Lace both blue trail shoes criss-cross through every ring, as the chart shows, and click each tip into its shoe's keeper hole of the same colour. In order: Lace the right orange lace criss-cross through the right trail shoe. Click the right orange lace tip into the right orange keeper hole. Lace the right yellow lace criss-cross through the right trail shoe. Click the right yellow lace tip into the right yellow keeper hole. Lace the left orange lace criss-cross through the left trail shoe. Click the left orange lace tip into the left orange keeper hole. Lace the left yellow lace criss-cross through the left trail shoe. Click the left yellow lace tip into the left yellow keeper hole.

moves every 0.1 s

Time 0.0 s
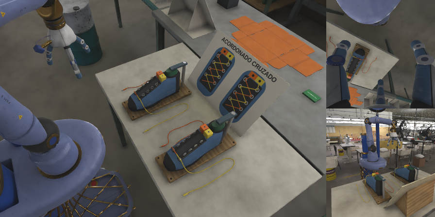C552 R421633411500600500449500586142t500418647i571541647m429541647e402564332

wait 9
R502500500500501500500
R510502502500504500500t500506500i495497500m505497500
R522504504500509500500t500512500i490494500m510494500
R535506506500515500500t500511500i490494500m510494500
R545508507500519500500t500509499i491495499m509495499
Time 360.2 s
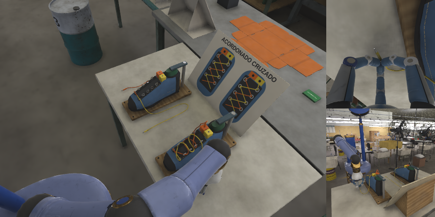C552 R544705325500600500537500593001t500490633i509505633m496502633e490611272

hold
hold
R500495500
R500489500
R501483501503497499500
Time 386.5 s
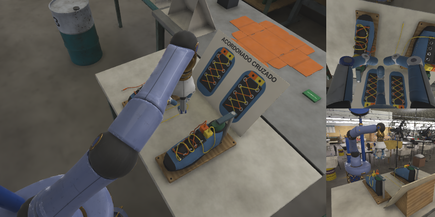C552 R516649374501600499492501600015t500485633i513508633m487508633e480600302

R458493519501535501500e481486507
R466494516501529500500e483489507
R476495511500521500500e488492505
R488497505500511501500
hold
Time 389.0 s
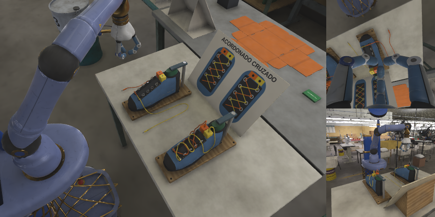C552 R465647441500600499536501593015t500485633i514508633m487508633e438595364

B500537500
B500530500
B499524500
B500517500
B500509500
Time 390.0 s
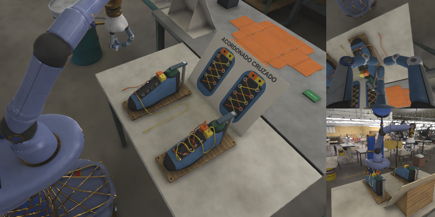C552 R458647452500600500536501593015t500485633i513508633m487508633e430595377

R500527499
R501542499
R501551499500501500500
R501556499e513510496
R500557499e515512498
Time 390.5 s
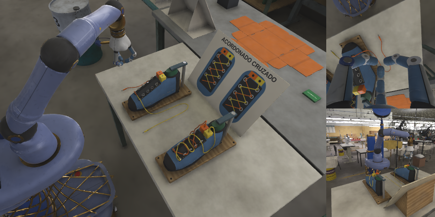C552 R458672452500600499537501593015t500485633i513508633m487508633e434597375

R500557499e515514500
R500557499501501500500
R501556499
R501554498
R500544498
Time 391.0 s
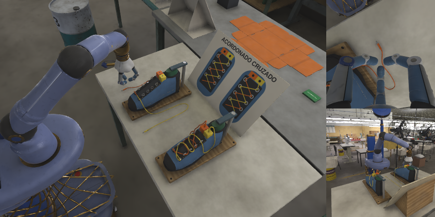C552 R459701451499600499537501593015t500485633i513508633m487508633e441606378

R500531499
R500516499e506507501
Re503503499
R500500500
hold
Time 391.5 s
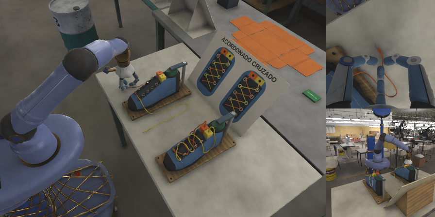C552 R459707451500600500537500593015t500485633i513508633m487508633e444609379

hold
hold
R497504499
R495509499
R495511499500499499500
R496510499
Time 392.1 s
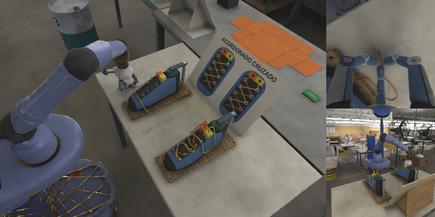C552 R457710451500600500537500593015t500485633i513508633m487508633e444610380

hold
R499502500
hold
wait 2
R500501500
R500503500
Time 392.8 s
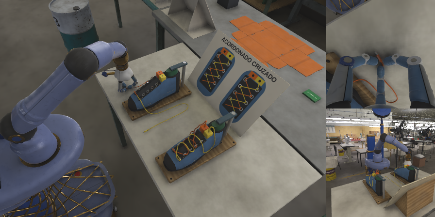C552 R457712451500600500537500593015t500485633i513508633m487508633e444610380

R500504500
R500504500
R500503500
R500500500
hold
hold
Rm499500501
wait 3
R500500499t500503500i498499500m502499500
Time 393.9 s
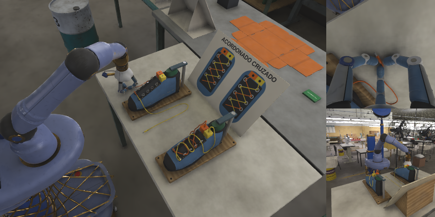C552 R457713451500600500537500593015t500485633i513508632m487507632e444611381

Rt500505500i496498500m504498500
Rt500505500m504498500
Rt500505500i496497500m504498500
Rt500505500i496497500m504498500
Rt500499500i501500500m504498500
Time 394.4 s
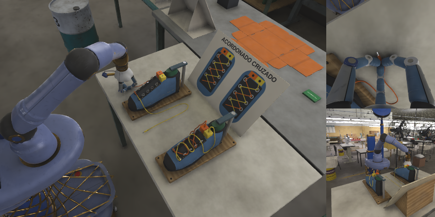C552 R457713451500600500537500593004t500491633i509506633m491505633e444610381

Ri501500500m505497500
Rm505497499
R500501500m505497500
Rm505497500
Rt500501499i498499499m502500498
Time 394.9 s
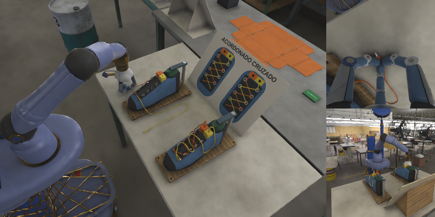C552 R457713451500600500537500593002t500489633i511506633m496502633e444610381

Rt500504498i495498497m504498496
Ri494497496m505498495
Rt500504498
Rt500504498
Ri494497496m506497495
Rt500505497i493496495m507496495
R500499500
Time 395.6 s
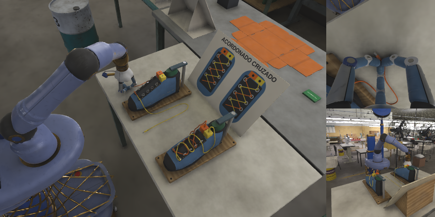C552 R457713451500600500537500593001t500490632i510506632m496502632e444610381

R500494500i494496496m506497495
R500488500t500504498m505497496
R500481500i494497497
R500478500i495497497
R500484500
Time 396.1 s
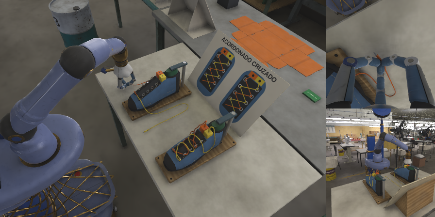C552 R457705451501600500537500593001t500490633i510506633m496502633e442607379

hold
Rt500503498m505497497
hold
R500498499500499500500
R502491498502492499500
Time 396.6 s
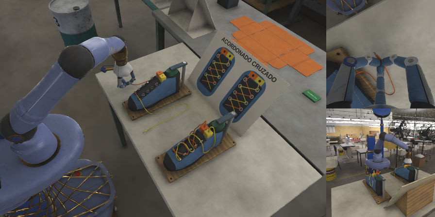C552 R457704451501600500535500594001t500490633i510505633m496502633e442606379

R503482495504484497500
R504472492505475494500e493485474
R504465489506468492500e491482467
R507464486507465490500e488481461
R509465482507464488500e485481458
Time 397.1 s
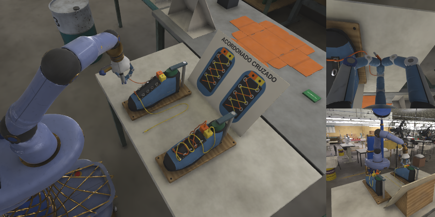C552 R460688446511598514483488598001t500490633i510505633m496502633e437598365

R512468478506465485500e482483454
R513471474506466483500e481487450
R515474471505467481500e480492448
R516475470505468479500e481497446
R516476470504469477500e482503445
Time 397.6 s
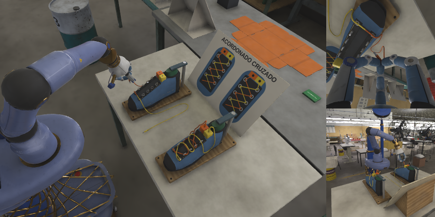C552 R468673432529589536428496569001t500490633i510505633m496502633e427592338

R516477470503470476500e485510444
R515480473501473477500e487515450
R514486477500477478500e490517458
R511503486500484483500
R507519495500490489500
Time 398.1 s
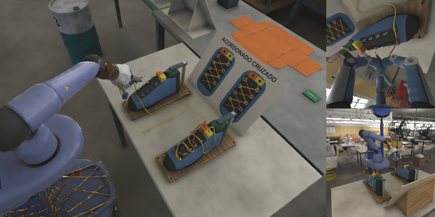C552 R475668421542575552410526535001t500490633i510505633m496502633e421599316

R503530502500495495500
R500532505
R500531506
R500527506
R500516503
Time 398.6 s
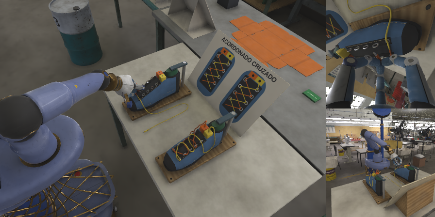C552 R475683424542573553410529532001t500490633i510505633m496502633e425598323

hold
R499500500
hold
hold
hold
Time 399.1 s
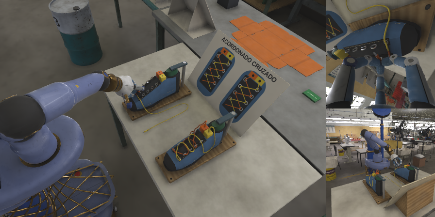C552 R475684424543574553410529533001t500490633i510505633m496502633e427598323

hold
hold
hold
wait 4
R501501500501500500500
R502503500502499501500
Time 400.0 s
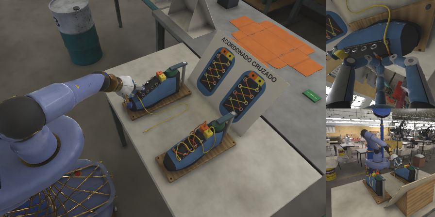C552 R476684424542573553410528533001t500490633i510505633m496502633e427598323

R502504500502498502500
R502503501
R502503501
R503503501
R502502500
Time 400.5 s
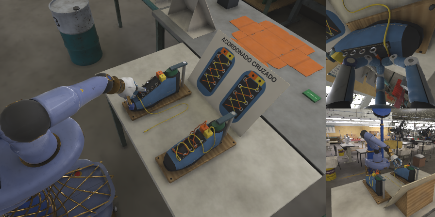C552 R477686425540573555409526532001t500490633i510505633m496502633e429600322

R502501499
R502500498
R503500497
R503500497
R504500497
